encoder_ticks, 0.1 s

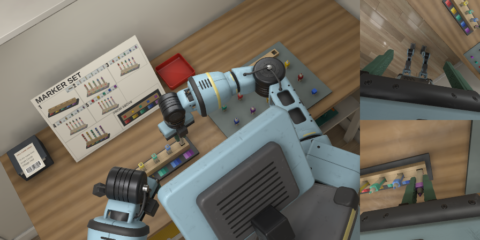R joints 117 50 -90 96 89 -89 76, 540 -283 105, 1 0 -100, -49 -87 0, 14. L joints 153 17 -81 85 -57 110 -103, 423 54 423, 0 0 -100, 0 -100 0, 110. Torso joints 390. Base. Camera 92 228 1481, 30 -36 -88, -89 -43 -13
3379,2611,1029,3142,3058,1031,2915,14,3787,2247,1129,3019,1402,3300,872,110,390,0,0,2048

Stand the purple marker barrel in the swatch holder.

3370,2611,1028,3141,3052,1039,2915,0,3787,2247,1129,3019,1402,3300,872,110,390,0,0,2048
